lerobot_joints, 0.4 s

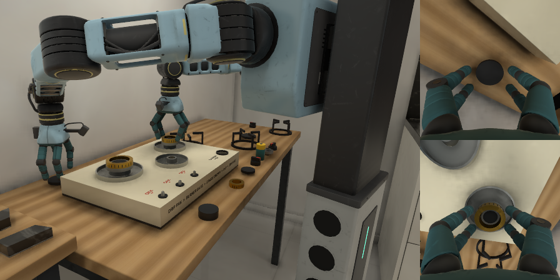R joints 78 4 -90 78 78 -86 47, 451 62 101, 1 0 -100, 88 47 1, 52, tips 19 -34 131, 19 33 131, -19 35 131, -19 -34 131. L joints 80 54 -100 69 91 -71 -25, 537 393 41, 0 0 -100, -77 64 0, 60, tips 18 37 132, 19 -39 131, -19 -39 131, -19 38 131. Torso joints 713. Base. Camera -288 666 361, 65 -71 -28, -73 -68 3
{"right_j1.pos": 78.3, "right_j2.pos": 3.6, "right_j3.pos": -90.2, "right_j4.pos": 78.1, "right_j5.pos": 78.3, "right_j6.pos": -86.4, "right_j7.pos": 46.8, "right_grip.pos": 46, "right_thumb_x.pos": 19.2, "right_thumb_y.pos": -34.4, "right_thumb_z.pos": 130.6, "right_index_x.pos": 18.6, "right_index_y.pos": 33.3, "right_index_z.pos": 130.9, "right_middle_x.pos": -18.6, "right_middle_y.pos": 34.5, "right_middle_z.pos": 130.9, "right_ring_x.pos": -18.6, "right_ring_y.pos": -33.8, "right_ring_z.pos": 130.9, "left_j1.pos": 80.0, "left_j2.pos": 53.9, "left_j3.pos": -100.5, "left_j4.pos": 68.9, "left_j5.pos": 91.3, "left_j6.pos": -70.5, "left_j7.pos": -24.6, "left_grip.pos": 54, "left_thumb_x.pos": 18.5, "left_thumb_y.pos": 37.3, "left_thumb_z.pos": 131.5, "left_index_x.pos": 18.6, "left_index_y.pos": -38.8, "left_index_z.pos": 131.2, "left_middle_x.pos": -18.6, "left_middle_y.pos": -38.6, "left_middle_z.pos": 131.1, "left_ring_x.pos": -18.6, "left_ring_y.pos": 37.6, "left_ring_z.pos": 131.2, "t1.pos": 713.0, "forward.pos": 0.0, "left.pos": 0.0, "turn_left.pos": 0.0}

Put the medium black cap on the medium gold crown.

{"right_j1.pos": 80.3, "right_j2.pos": 14.6, "right_j3.pos": -87.6, "right_j4.pos": 90.8, "right_j5.pos": 80.2, "right_j6.pos": -89.9, "right_j7.pos": 49.8, "right_grip.pos": 70, "right_thumb_x.pos": 18.2, "right_thumb_y.pos": -47.6, "right_thumb_z.pos": 130.7, "right_index_x.pos": 18.6, "right_index_y.pos": 47.5, "right_index_z.pos": 131.0, "right_middle_x.pos": -18.6, "right_middle_y.pos": 47.5, "right_middle_z.pos": 130.9, "right_ring_x.pos": -18.6, "right_ring_y.pos": -47.9, "right_ring_z.pos": 131.0, "left_j1.pos": 76.9, "left_j2.pos": 52.2, "left_j3.pos": -100.4, "left_j4.pos": 66.1, "left_j5.pos": 91.0, "left_j6.pos": -67.6, "left_j7.pos": -25.6, "left_grip.pos": 51, "left_thumb_x.pos": 18.5, "left_thumb_y.pos": 36.3, "left_thumb_z.pos": 131.3, "left_index_x.pos": 18.6, "left_index_y.pos": -37.3, "left_index_z.pos": 131.2, "left_middle_x.pos": -18.6, "left_middle_y.pos": -36.9, "left_middle_z.pos": 131.1, "left_ring_x.pos": -18.6, "left_ring_y.pos": 36.5, "left_ring_z.pos": 131.2, "t1.pos": 712.9, "forward.pos": 0.0, "left.pos": -0.1, "turn_left.pos": 0.0}
